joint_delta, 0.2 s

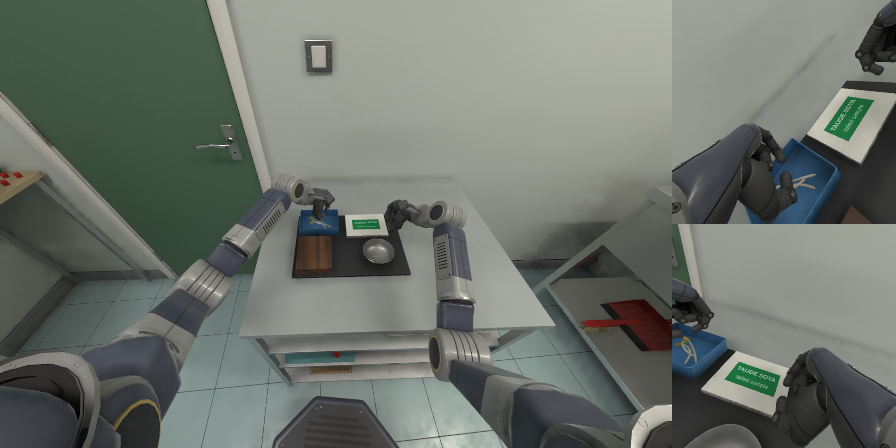R joints 4 38 -1 70 28 -65 -1, 661 -127 67, 9 44 -90, 99 5 13, 6, tips 17 32 107, 18 62 108, 6 43 74, -10 40 66, -22 40 58. L joints 16 58 -49 56 42 -58 5, 690 89 67, 4 -12 -99, -94 33 -7, 6, tips 18 -32 106, 18 -61 108, 7 -44 70, -10 -40 64, -22 -41 57. Torso joints 573. Base. Camera 116 6 615, 69 5 -72, 7 -100 0

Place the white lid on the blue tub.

R526606523321574481444501t500501500i500500500m500500500r500500499l501500501 L447520465505382457702500t500501500i500501500m500501504r500500502l500500501 B500500500
